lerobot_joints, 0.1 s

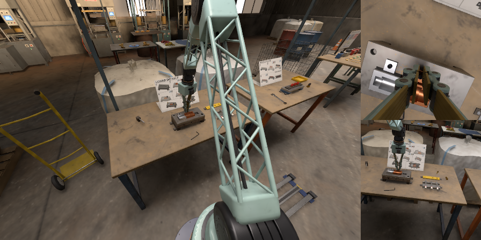R joints 17 46 94 0 40 -29, 829 -250 114, 0 0 -100, 20 -98 0, 8. Torso joints 189. Base. Camera 56 174 775, 67 -32 -67, -43 -90 0
{"j1.pos": 17.4, "j2.pos": 46.2, "j3.pos": 93.8, "j4.pos": 0.2, "j5.pos": 40.1, "j6.pos": -29.3, "grip.pos": 5, "t1.pos": 188.7, "forward.pos": 0.0, "left.pos": 0.0, "turn_left.pos": 0.0}

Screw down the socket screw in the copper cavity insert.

{"j1.pos": 17.7, "j2.pos": 46.3, "j3.pos": 93.5, "j4.pos": 0.3, "j5.pos": 40.2, "j6.pos": -8.2, "grip.pos": 0, "t1.pos": 188.7, "forward.pos": 0.0, "left.pos": 0.0, "turn_left.pos": 0.0}
